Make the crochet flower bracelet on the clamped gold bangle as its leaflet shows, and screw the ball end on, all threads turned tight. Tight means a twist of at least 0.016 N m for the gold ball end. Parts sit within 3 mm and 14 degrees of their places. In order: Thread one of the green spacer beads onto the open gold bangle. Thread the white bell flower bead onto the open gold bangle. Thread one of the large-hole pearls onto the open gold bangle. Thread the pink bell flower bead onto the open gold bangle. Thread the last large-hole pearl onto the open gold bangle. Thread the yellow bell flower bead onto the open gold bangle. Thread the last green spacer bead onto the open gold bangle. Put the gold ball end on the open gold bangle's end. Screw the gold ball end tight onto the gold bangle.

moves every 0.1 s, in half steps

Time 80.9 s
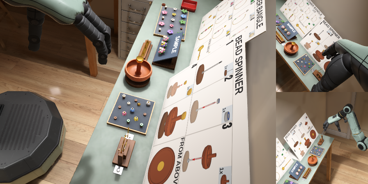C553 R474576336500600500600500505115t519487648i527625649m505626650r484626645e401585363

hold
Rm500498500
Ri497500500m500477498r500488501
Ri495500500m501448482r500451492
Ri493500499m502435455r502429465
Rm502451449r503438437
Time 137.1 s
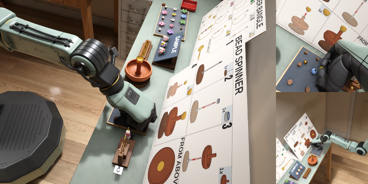C553 R513647335500600500593500463000t522542629i524569631m508553585r487548575e405587376

R500476500m500500496r500500497
R502468499t500505498m500500496r500501497
R500468500
R500480500m500500496r500501497
R500494500
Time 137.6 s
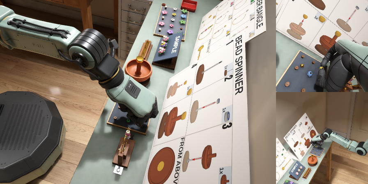C553 R513640335500600500593500463000t522542629i524569631m508553579r486549571e405587376

Rm500501497r500501497
hold
R499496498
R498478494500498500500m500501499r500502499
R496460487500494500500
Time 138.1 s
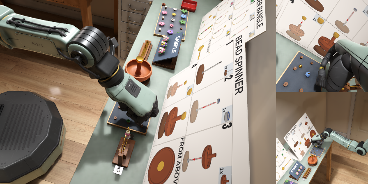C553 R513637334500600500594500465001t522542629i524569631m508554576r486551568e405587375

R488450464500484500500
R481446441500474500500
R479440433500470500500
R479440435502472499500
R483458449502480499500
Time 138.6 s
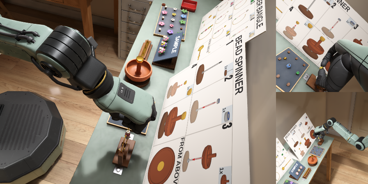C553 R509622319501600500599499487001t522542629i524569631m508554576r486552568e406583365

R489478462501488502500
R494496481
R498508494
hold
hold
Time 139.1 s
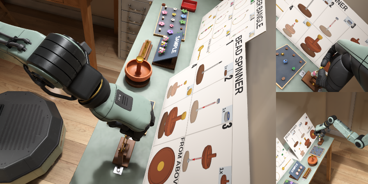C553 R508621315500600500600500491001t522542629i524569631m508554576r486552568e408581361

hold
R500502500
R500506500
R500508500
R500506500
R500506500
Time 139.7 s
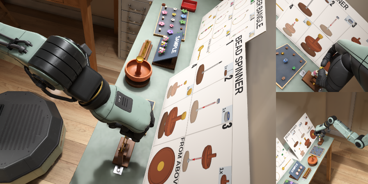C553 R508623315500600500600500491001t522542629i524569631m508554576r486552568e407581361

R498508501
R498510501
R500510500
R500510500
hold
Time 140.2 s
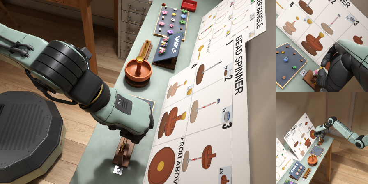C553 R507625315500600500600500491001t522542629i524569631m508554576r486552568e407581362

hold
hold
R500506500
R500510500
R500510500
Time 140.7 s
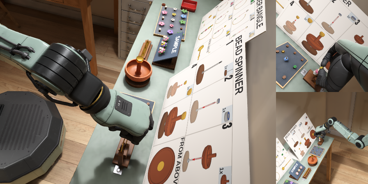C553 R507627315500600500600500491001t522542629i524569631m508554576r486552568e407581362

R500508500t501504498i501497498
R498506501t500501499i500499499
Rt500499500i500501500
hold
R500500500t500498500i500501500
